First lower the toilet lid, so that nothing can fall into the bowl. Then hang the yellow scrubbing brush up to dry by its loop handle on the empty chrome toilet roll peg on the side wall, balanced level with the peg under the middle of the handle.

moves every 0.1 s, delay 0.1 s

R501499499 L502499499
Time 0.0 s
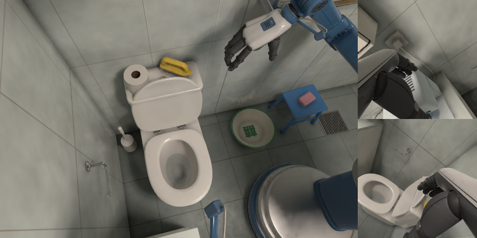C566 R568691392501600500403501476136t521485675i530648677m506649678r482650673l460647646e669704438 L489649228500600500597500524136t522515675i530351677m506351678r482350673l460353646e587634157

hold
Ri501500500m501500500r500485502l500497502
Ri503500500m502500500r501441491l502469509
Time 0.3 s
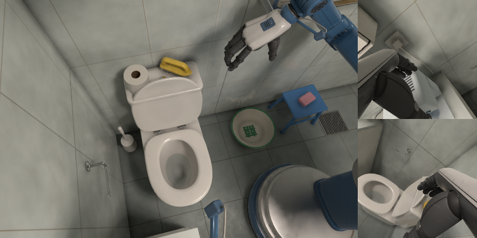C566 R568691392501600500403501476136t521485675i530648677m506649678r482647673l460646646e669704438 L489649228500600500597500524136t522515675i530351677m506351678r482350673l460353646e587634157

Rm503500500r502416458l509424494
R502498499i503501500r503429424l511414454
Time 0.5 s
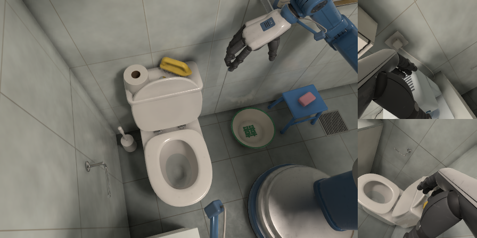C566 R568691393501600500403501476136t521485675i533648677m508649678r484573647l466589650e669704438 L489649228500600500597500524136t522515675i530351677m506351678r482350673l460353646e587634157

Rr501468434l506446433
Rr501494465l502485452
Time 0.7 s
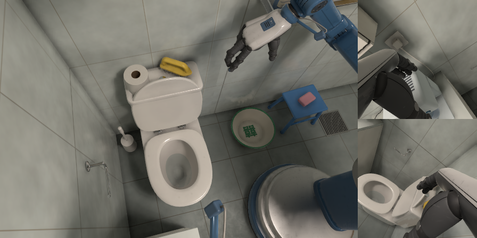C566 R568691392501600500403501476136t521484675i534649677m509649678r485557599l470554597e669704438 L489649228500600500597500524136t522515675i530351677m506351678r482350673l460353646e587634157

Rr501500492l500502479
Ri500499500r501500497l501501494
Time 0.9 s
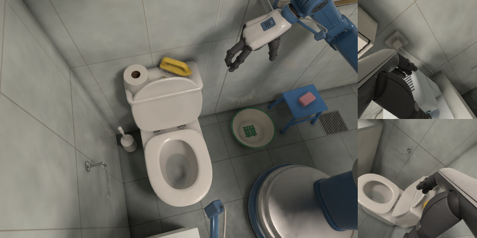C566 R568691392501600500403501476136t521484675i534648677m509649678r486557595l469555588e669704438 L489649228500600500597500524136t522515675i530351677m506351678r482350673l460353646e587634157

R498501500499502502500t500504501i500496501m500496500l501500495
R494504501498505504500t500507502i500494501m500493500
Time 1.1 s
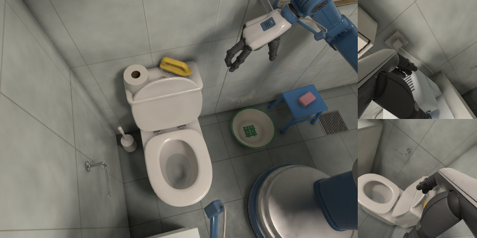C566 R567692393500600500403500477136t521485675i534643679m509648678r486557594l470555586e670704438 L489649228500600500597500524136t522515675i530351677m506351678r482350673l460353646e587634157

R489507503496508506500t500510501i500494499m500490500
R484510504494512508500t500510500i500496498m500489500
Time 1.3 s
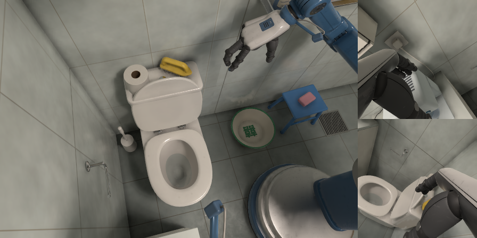C566 R564693393496600497402495483128t522491677i533638680m509642678r486557594l470555585e671707437 L489649228500600500597500524136t522515675i530351677m506351678r482350673l460353646e587634157

R481513504493514509500t500511500m500489500
R480514503493514510500t500510500i500496499m500489500
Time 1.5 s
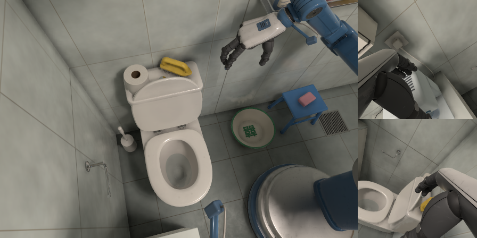C566 R558697394488599491401488496113t522500677i533635678m509633678r486557594l470555585e673711434 L489649228500600500597500524136t522515675i530351677m506351678r482350673l460353646e587634157

R480514503493514511500t500510500i500493500m500489500
R480514503494514512500t500511500i500490500m500489500
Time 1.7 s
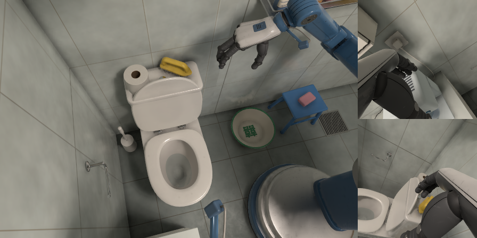C566 R555699394482598489402483504104t522505677i533631678m509628678r486557594l470555585e675716431 L489649228500600500597500524136t522515675i530351677m506351678r482350673l460353646e587634157

R480514503494515511500t500511500i500490500m500489500
R480514503493515511500t500510500i500490500m500490500e508524482
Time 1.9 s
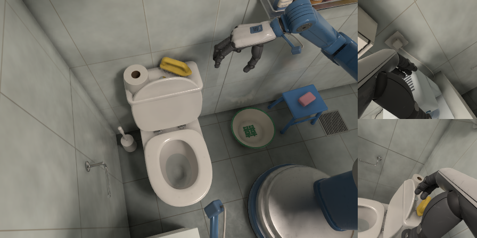C566 R550702395474596486404476515090t522511677i533625678m509621678r486557594l470555585e677721428 L490649228500600500597500524136t522515675i530351677m506351678r482350673l460353646e587634157

R480514503493515511500t500510500i500489500m500490500
R480515503494515511500t500509500i500489500m500489500
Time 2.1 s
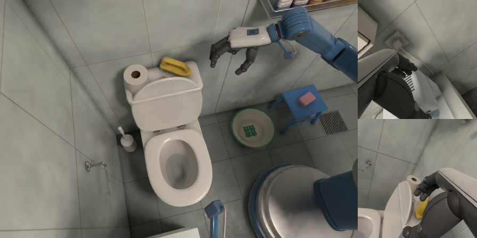C566 R544706396466593484408471527078t522517677i533618678m509615678r486557594l470555585e679726424 L489649228500600500597500524136t522515675i530351677m506351678r482350673l460353646e587634157

R480514502494515511500t500509500i500489500m500490500
R480514501493514511500t500508500i500490500m500495500
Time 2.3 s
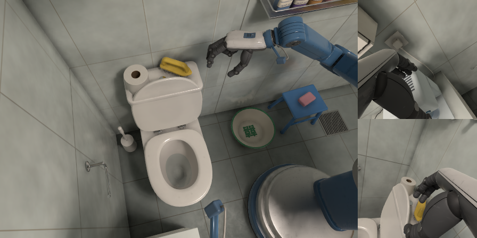C566 R538709397456588484416465541062t522524677i533609678m509606678r486557594l470555585e678732419 L489649228500600500597500524136t522515675i530351677m506351678r482350673l460353646e587634157

R480514501493514512500t500502500i500495500m500497500
R479515502494515511500t500503500i500496500
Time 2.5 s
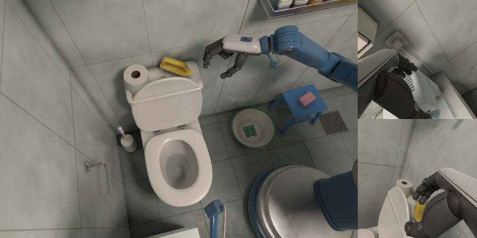C566 R534711397449585484421462548058t522527677i533606678m509606678r486557594l470555585e678739413 L489649228500600500597500524136t522515675i530351677m506351678r482350673l460353646e587634157

R479516502494515511500i500499500m500498500
R478516502493515511500t500508499i500496499m500495499r500501497l500501497
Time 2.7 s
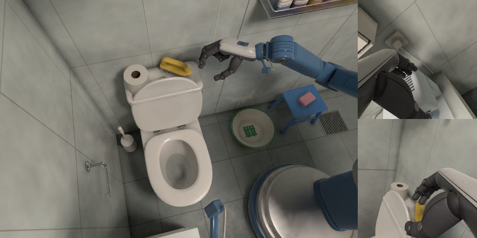C566 R528716398440579486432459561055t522528677i533604678m509604678r486557594l470555585e675746405 L489649228500600500597500524136t522515675i530351677m506351678r482350673l460353646e587634157

R476519504493514510500t500501500i500499500m501500500r500501500l500501500e483535454
R474523508494514509500m500501500r500500501e481531454
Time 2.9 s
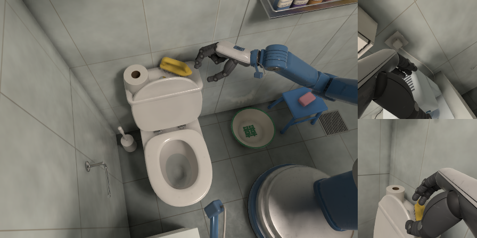C566 R524718399435575488439458567049t522532676i533603678m509602677r486557592l469556583e672754396 L489649228500600500597500524136t522515675i530351677m506351678r482350673l460353646e587634157

R474527512496511508500
R475530516498506505500i500501500m500501500
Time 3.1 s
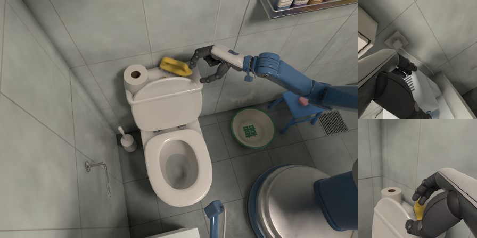C566 R516726403430571491448458574053t521529677i533603678m509604678r486557594l469556585e669759387 L489649228500600500597500524136t522515675i530351677m506351678r482350673l460353646e587634157

R479531516499503503500
R484530512
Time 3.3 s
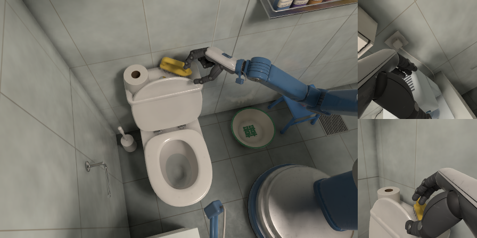C566 R512731406429570491449458575054t521529677i533604678m509604678r486557594l469556585e668760384 L489649228500600500597500524136t522515675i530351677m506351678r482350673l460353646e587634157

R489528505
R492527499e499506487
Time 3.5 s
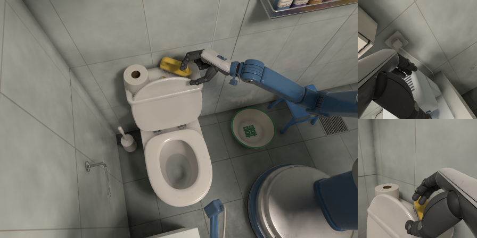C566 R509737407429570491449458575054t521529677i533604678m509604678r486557594l469556585e667762382 L489649228500600500597500524136t522515675i530351677m506351678r482350673l460353646e587634157

R494526495
R495524495
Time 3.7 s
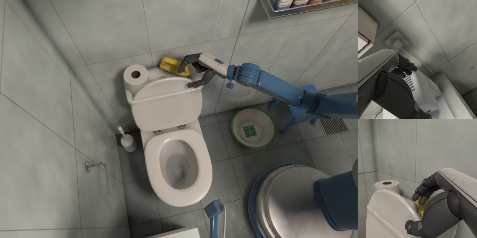C566 R507744406428569491450457575054t521529677i533604678m509604678r486557594l469556585e668763379 L489649228500600500597500524136t522515675i530351677m506351678r482350673l460353646e587634157

R497516496
R499507498
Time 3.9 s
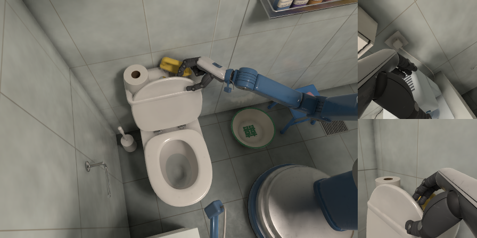C566 R506747406428569492450457575054t521529677i533604678m509604678r486557594l469556585e668764376 L489649228500600500597500524136t522515675i530351677m506351678r482350673l460353646e587634157

hold
hold
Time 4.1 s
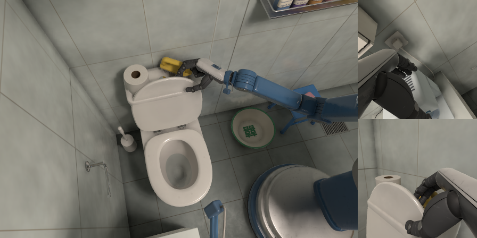C566 R506747406428569492450457575054t521529677i533604678m509604678r486557594l469556585e668764376 L489649228500600500597500524136t522515675i530351677m506351678r482350673l460353646e587634157

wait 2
R501498499
R502497499
hold
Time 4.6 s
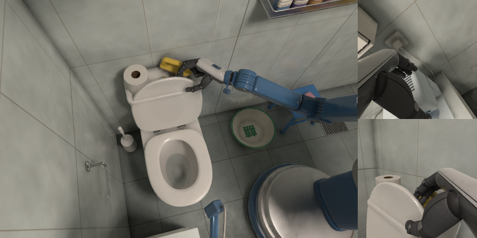C566 R507747406428569492450457575054t521529677i533604678m509604678r486557594l469556585e668764376 L489649228500600500597500524136t522515675i530351677m506351678r482350673l460353646e587634157

hold
hold
R504497488t500498500i500502500m500502500
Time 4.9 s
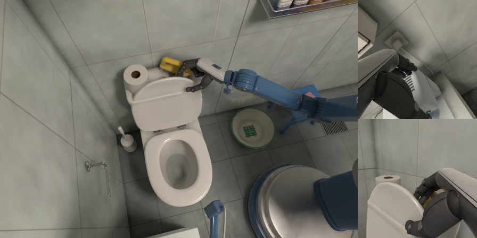C566 R507747406428569492450457575054t521529677i533604678m509604678r486557594l469556585e668764376 L489649228500600500597500524136t522515675i530351677m506351678r482350673l460353646e587634157

R507496475t500494500i500505500m500505500
R511495461t500491500i500508500m500508500e502510473
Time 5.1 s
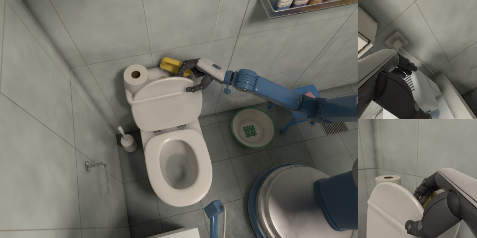C566 R507747403428569492450458576056t521528677i533606678m509605678r486557594l469556585e669765372 L489649228500600500597500524136t522515675i530351677m506351678r482350673l460353646e587634157

R513494451501500500500t500492500i500509500m500508500e505509471
R514497445i501507500e510505480
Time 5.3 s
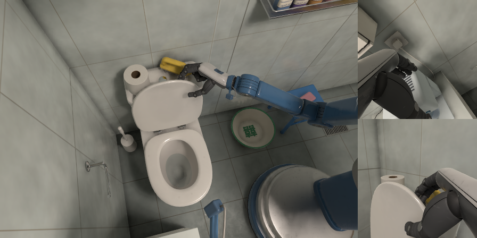C566 R510746394428569492450457576068t521522677i533611678m509611678r486557594l469556585e671767366 L489649228500600500597500524136t522515675i530351677m506351678r482350673l460353646e587634157

R514500444e514501490
R514505445501499500500i501500500e516498502
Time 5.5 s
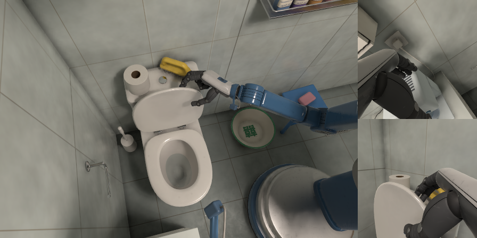C566 R514746380428569493451457575075t521519677i534617678m509614678r486557594l469556585e674768363 L490649228500600500597500524136t522515675i530351677m506351678r482350673l460353646e587634157

R514508445501499501500i500498500e514498503
R513514445e512498505
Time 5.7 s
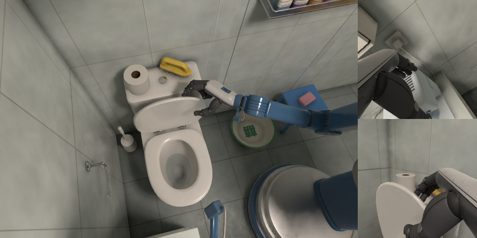C566 R516748369428569494452455575075t521519677i534617678m509614678r486557594l469556585e678768362 L489649228500600500597500524136t522515675i530351677m506351678r482350673l460353646e587634157

R511518445i499497500e508497507
R510522447500498500500e505497508
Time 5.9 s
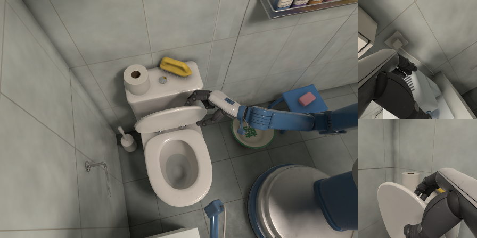C566 R518750360427568495452455575075t521519677i534617678m509614678r486557594l469556585e680767363 L490649228500600500597500524136t522515675i530351677m506351678r482350673l460353646e587634157

R510526448i499496500e503498503
R510530449e500499504
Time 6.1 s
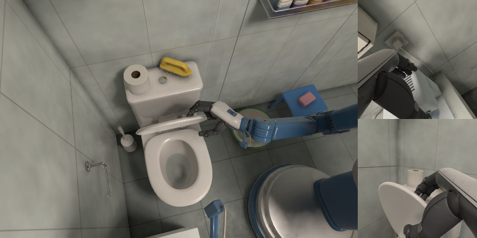C566 R520755349427568495452454575075t521519677i534617678m509614678r486557594l469556585e682767362 L490649228500600500597500524136t522515675i530351677m506351678r482350673l460353646e587634157

R510532451500499500500i500495500e500501497
R509536453501499500500i500495500e497501500
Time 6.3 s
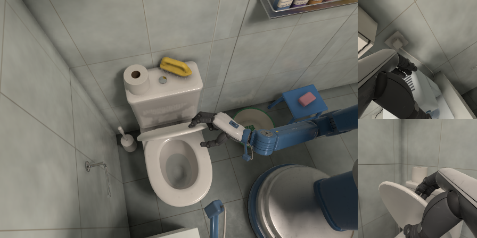C566 R523763337426567495453454575075t521519677i534616678m509614678r486557594l469556585e682767361 L489649228500600500597500524136t522515675i530351677m506351678r482350673l460353646e587634157

R508538454i500495500e496501497
R508540458500498499500e491501502
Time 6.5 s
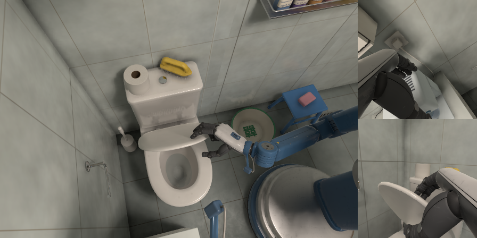C566 R524768330426567496453452574074t521519677i534614678m509614678r486557594l469556585e682767360 L490649228500600500597500524136t522515675i530351677m506351678r482350673l460353646e587634157

R508542460500498499500e493503496
R507544463e489503497
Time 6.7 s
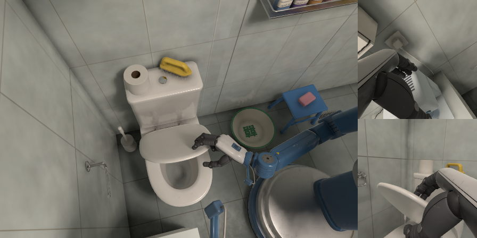C566 R526777321426567496453452574073t521519677i534613678m509614678r486557594l469556585e681768360 L490649228500600500597500524136t522515675i530351677m506351678r482350673l460353646e587634157

R507546465500499499500e485502498
R506548469e485503496
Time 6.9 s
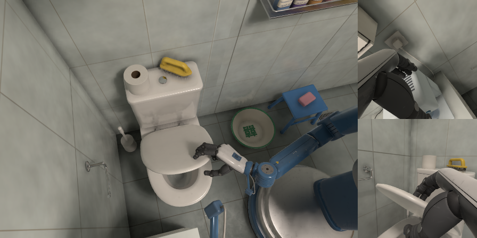C566 R527786313426567496453452574073t521519677i534612678m509615678r486557594l469556585e679768359 L490649228500600500597500524136t522515675i530351677m506351678r482350673l460353646e587634157

R505549471500499500500i499500500e480503499
R504550473i500502500e480503496
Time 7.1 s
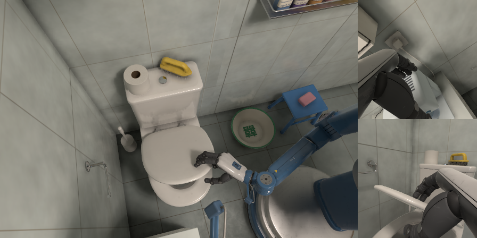C566 R528797307426567496453451574073t521519677i534611678m509615678r486557594l469556585e675769358 L489649228500600500597500524136t522515675i530351677m506351678r482350673l460353646e587634157

R504551477501499499500i500503500m500499500e483504490
R504552480e477503494
